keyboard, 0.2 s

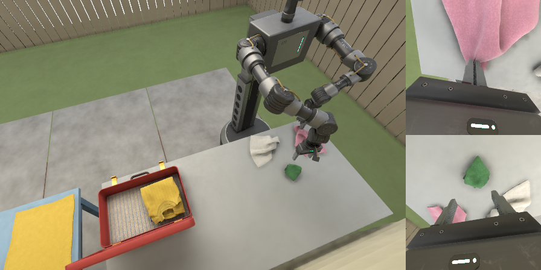R 519 994 533, 1 100 0, -99 1 -14, 79. L 638 1098 819, 3 100 -8, -94 1 -33, 3. Base. Camera 1146, -2 82 57, 100 3 0

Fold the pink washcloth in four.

R> d5 f3 w4 e4 j1 x5 L> r1 z13
